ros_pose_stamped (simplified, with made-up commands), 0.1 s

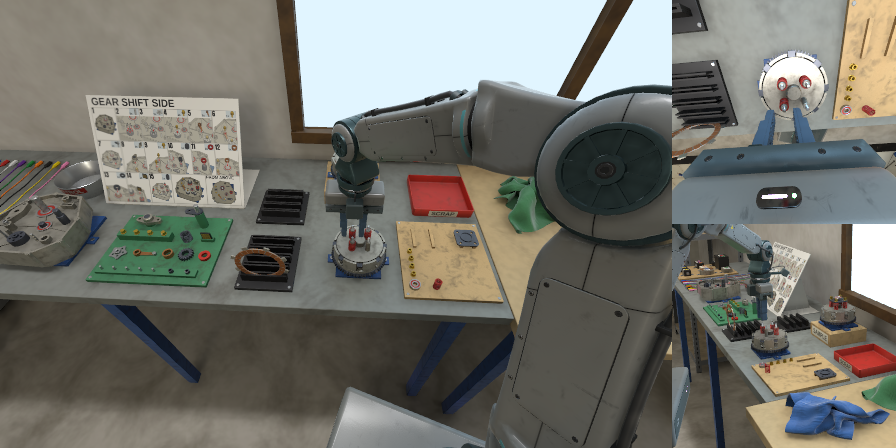R 428 300 131, -1 -1 -100, 30 -95 0, 26. Base. Head 21 46. Camera -1 178 616, 65 24 -72, 35 -94 0
pose: {position: {x: 0.4277, y: 0.2998, z: 0.1311}, orientation: {x: 0.988, y: 0.154, z: -0.004, w: 0.002}}
gripper: {position: 0.0258}
base: {forward: 0.0000, left: 0.0000, turn_left: 0.000}
head: {pan: 0.359, tilt: 0.809}

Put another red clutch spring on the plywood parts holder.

pose: {position: {x: 0.4277, y: 0.2996, z: 0.1286}, orientation: {x: 0.988, y: 0.154, z: -0.003, w: 0.002}}
head: {pan: 0.356, tilt: 0.809}
